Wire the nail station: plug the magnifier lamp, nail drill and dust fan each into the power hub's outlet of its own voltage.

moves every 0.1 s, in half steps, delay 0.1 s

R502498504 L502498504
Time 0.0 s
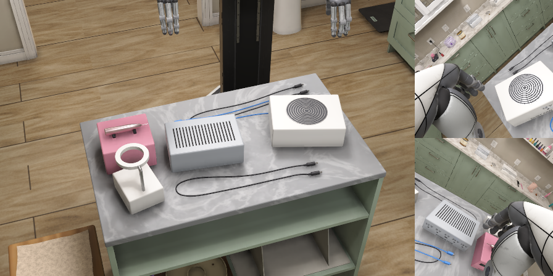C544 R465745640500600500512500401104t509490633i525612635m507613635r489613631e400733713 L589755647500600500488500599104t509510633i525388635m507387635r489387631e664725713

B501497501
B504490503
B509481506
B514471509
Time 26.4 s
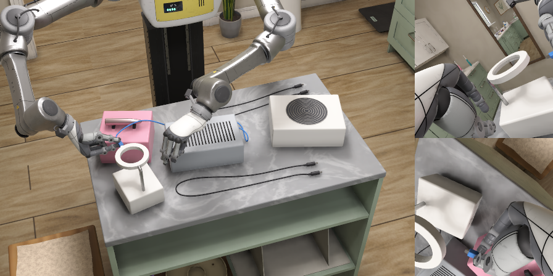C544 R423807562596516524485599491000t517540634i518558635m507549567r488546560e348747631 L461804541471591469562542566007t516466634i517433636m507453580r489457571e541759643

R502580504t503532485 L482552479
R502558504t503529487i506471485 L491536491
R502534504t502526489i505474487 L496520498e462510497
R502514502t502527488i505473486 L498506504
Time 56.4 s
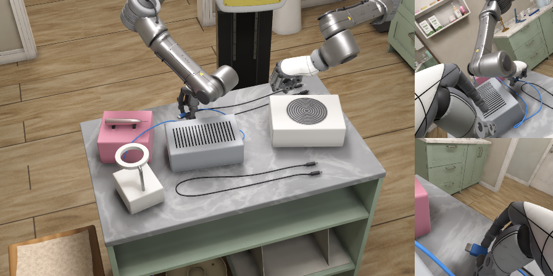C544 R471824618472594483445498583004t517536622i519564623m507548567r489547560e440738644 L546775590475596512597525506007t516466634i517433635m507453580r489457572e629741656

R512492503500460500500
R512492501500460500500t502512496i502489495
R510492503500460502500t502515495i503486494e514478497
R510492503500460502500t502517493i503484492
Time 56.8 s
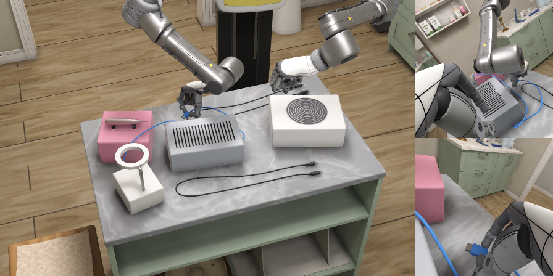C544 R474823618478595476424498564004t517536622i519564623m507548567r489547560e442734644 L546775590475596512597525506007t516466634i517433635m507453580r489457572e629741656

R510490501498460500500t502519492i503482490
R510492501500460500500t503521491i504480489
R510492501500460500500t502518492i502482490 L498500502
R510492503500462500500t503520492i501480489 L488508501502498496500
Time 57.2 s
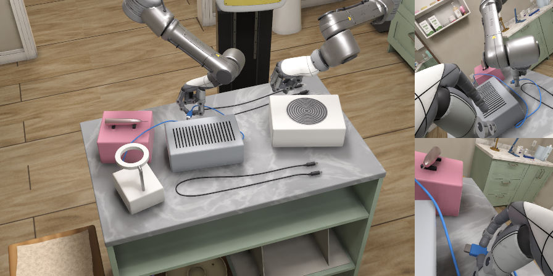C544 R477822617486594470407498536003t517537621i519564623m507548567r489547560e443728644 L546775590475596512597525506007t516466634i517433635m507453580r489457572e629740656

R510492503500462500500t503519493i504483491 L474520500505494492500
R510492501500460500500t503521491i503481489 L454538498509490487500
R510492501500460500500t503520491i501480488 L435556495513488483500
R508492501500460500500t504522491i495479488 L423568494516486481500
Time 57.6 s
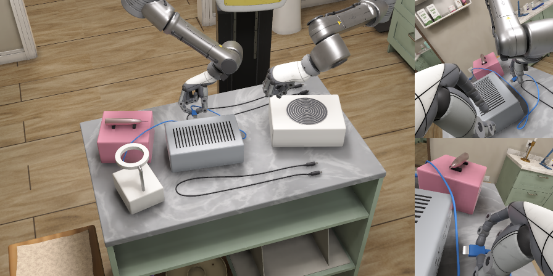C544 R479821617494594468401498512002t518537622i526563623m507548567r489547560e443725644 L539781590480597516598518511007t516466634i517433635m507453580r489457572e625741654

R508492497498462500500t504520492i500480489 L417572495518486478500e397508470
R511494487498466500500t504521492 L421578496518486480500
R512498475500472500500t504522490i504479488 L430578498517486483500
R511506469t504520492i504481490 L448572500513488487500
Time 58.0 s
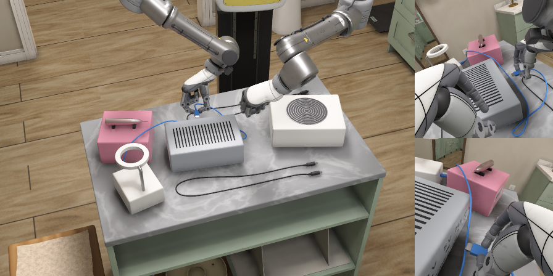C544 R481820615502594467401498487003t517537622i519564623m507548567r489547560e441722646 L524797589492595529598502522007t516466634i517433635m507453580r489457572e606743649

R510514471t504518493i503483491 L466558503507492489500
R507520483t503516494i502485493 L482540503503496494500
R504522496t503510497i502490496 L490522503502498498500
R502514504498498500500t503510497 L494508504
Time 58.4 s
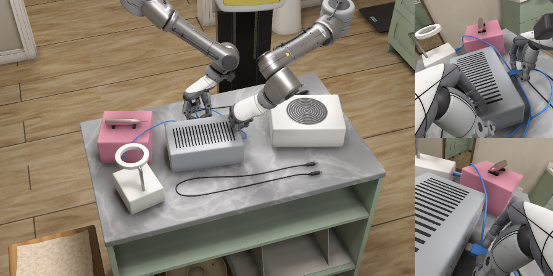C544 R483823610504595468402498483003t517537622i519564624m507548567r489547560e442724645 L517808589497594535596494526007t516466634i517433635m507453580r489457572e592749648

Rt503510497
Rt503510496
hold
hold
